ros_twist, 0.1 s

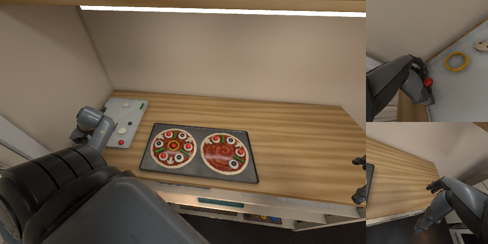R 488 -224 1094, 0 0 -100, 99 -12 0, 96, tips 17 -13 122, 29 106 123, 6 107 125, -18 107 121. L 144 652 871, 0 -1 -100, 57 -82 1, 22, tips 17 -20 107, 26 -73 109, 6 -43 75, -13 -40 67. Base. Head 38 48. Camera 113 49 1451, 53 41 -74, 62 -79 0

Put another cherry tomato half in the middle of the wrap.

right_twist: {linear: {x: 0.000, y: 0.000, z: 0.000}, angular: {x: 0.00, y: 0.00, z: 0.00}}
right_gripper: {position: 0.096}
right_thumb: {thumb_x: 0.000, thumb_y: 0.000, thumb_z: 0.000}
right_index: {index_x: 0.000, index_y: 0.000, index_z: 0.000}
right_middle: {middle_x: 0.000, middle_y: 0.000, middle_z: 0.000}
right_ring: {ring_x: 0.000, ring_y: 0.000, ring_z: 0.000}
left_twist: {linear: {x: 0.003, y: -0.004, z: -0.024}, angular: {x: 0.00, y: 0.00, z: 0.00}}
left_gripper: {position: 0.021}
left_thumb: {thumb_x: 0.000, thumb_y: 0.000, thumb_z: 0.000}
left_index: {index_x: 0.000, index_y: 0.000, index_z: 0.000}
left_middle: {middle_x: 0.000, middle_y: 0.000, middle_z: 0.000}
left_ring: {ring_x: 0.000, ring_y: 0.000, ring_z: 0.000}
cmd_vel: {linear: {x: 0.000, y: 0.000}, angular: {z: 0.00}}
head: {pan: 0.00, tilt: 0.00}
